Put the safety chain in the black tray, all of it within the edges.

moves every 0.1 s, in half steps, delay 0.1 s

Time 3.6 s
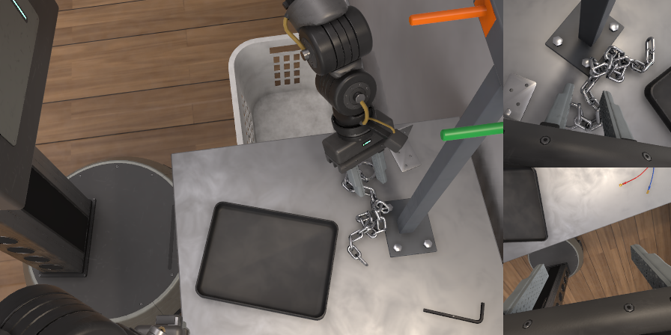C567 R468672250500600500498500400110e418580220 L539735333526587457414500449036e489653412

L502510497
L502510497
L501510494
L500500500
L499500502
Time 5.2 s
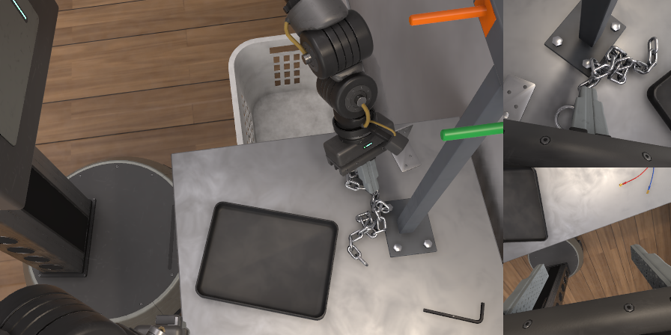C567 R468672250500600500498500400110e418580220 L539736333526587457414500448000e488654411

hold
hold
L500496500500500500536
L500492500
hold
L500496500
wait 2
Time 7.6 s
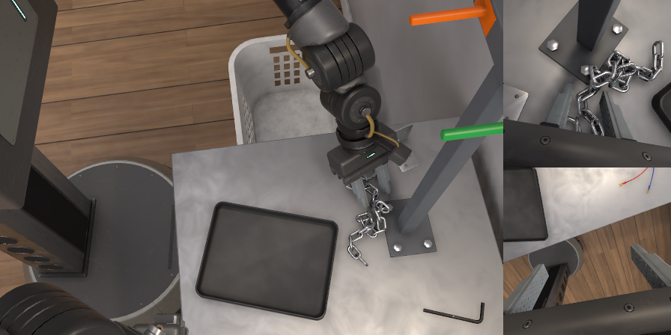C567 R468671250500600500498500400110e418580220 L541740330526587457414500449036e487657405

hold
hold
L499500502
hold
hold
L499498502500500500464
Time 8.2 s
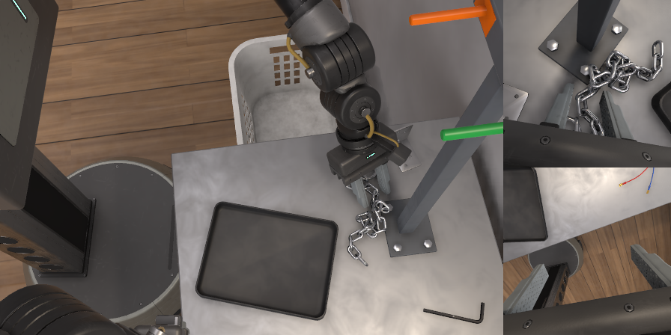C567 R468672250500600500498500400110e417580220 L541740330526587457414500449036e487657406

hold
hold
hold
hold
L508500502500498500500
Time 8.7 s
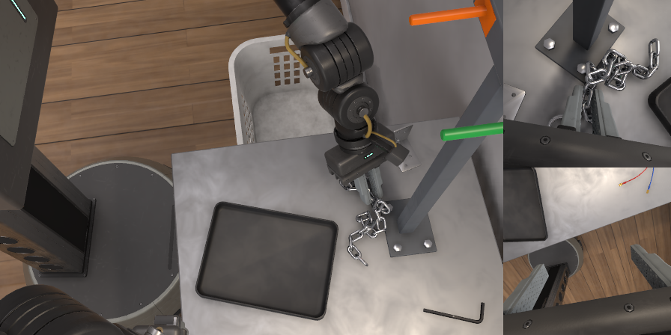C567 R468671250500600500498500400110e417580220 L540739330525587457414500449013e488656406

hold
hold
hold
L506490501
L503476499
L495450493499500497500
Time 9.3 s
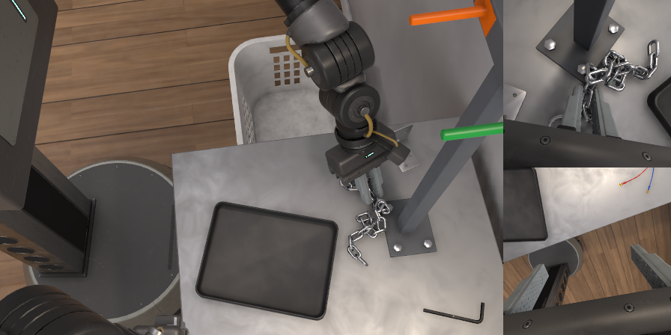C567 R468672250500600500498500400110e418580220 L540738330525587457414499449013e488656406

L485426487500504496500
L478400483499506493500
L476388482499510490500
L475382479497512489500
L475384479496516486500
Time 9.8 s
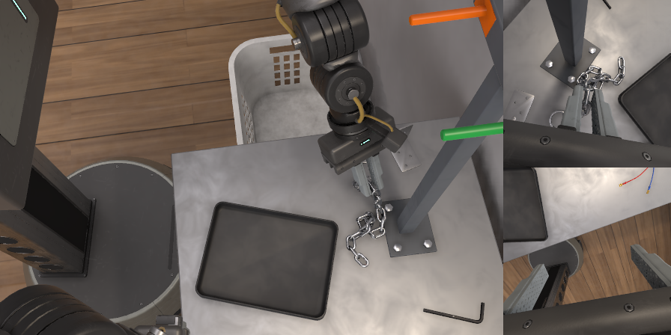C567 R468672250500600500498500400110e418580220 L536717326528585455412505452013e489644410

L475384479496516486500
L474382481497516485500
L474382481497516485500
L475382479497516485500
L477384480496516486500
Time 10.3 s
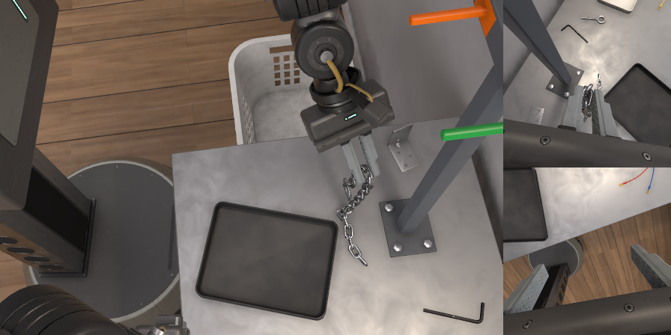C567 R468672250500600500498500400110e418580220 L530689321533580449408515464013e489626414

L475384479496514486500
L472386480496514486500
L472384477497512489500
L466386474498508492500
L461394471
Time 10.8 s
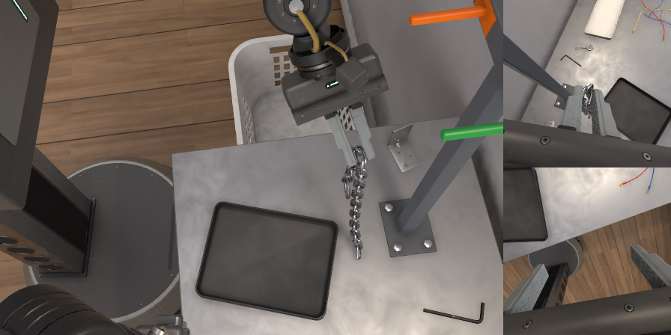C567 R468672250500600500498500400110e418580220 L524661316535575444406524475013e485610415

L458416469499502497500
L458438469
L457466471
L459484472
L460496473e490486478
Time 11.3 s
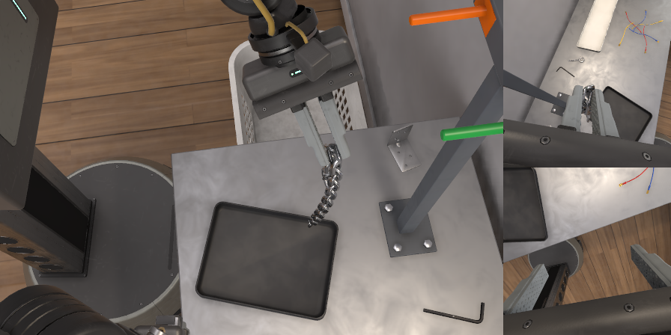C567 R468672250500600500498500400110e418580220 L513645308535574443406526476013e479598409

L460498473e490486478
L460500473
L464500475
L470498480
L476498486
